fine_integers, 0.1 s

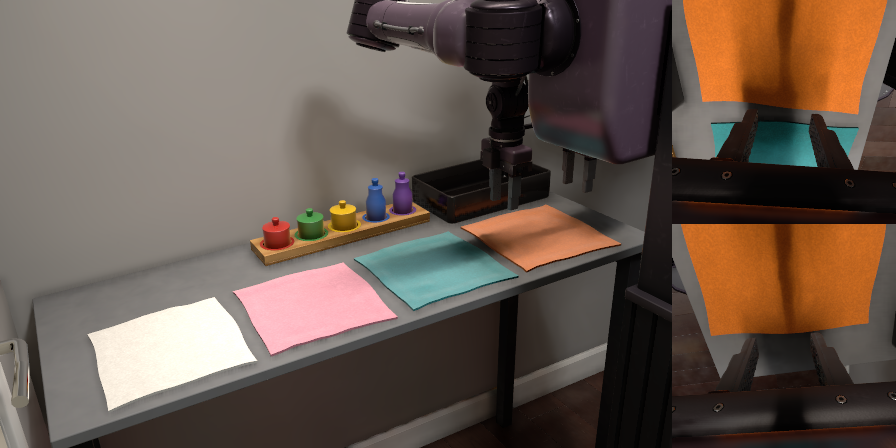R 325 -209 109, 0 0 -100, 100 -9 0, 50. L 342 -23 109, 0 0 -100, -100 8 0, 50. Base. Camera -655 836 646, 83 -39 -41, -45 -89 -7
32524,-20857,10926,-23132,-21216,32,5038,34200,-2281,10937,21290,-23053,-41,4970,0,0,0

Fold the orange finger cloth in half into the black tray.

32616,-20755,9451,-23130,-21219,21,5038,34192,-2181,9480,21299,-23058,-37,4970,25,20,2
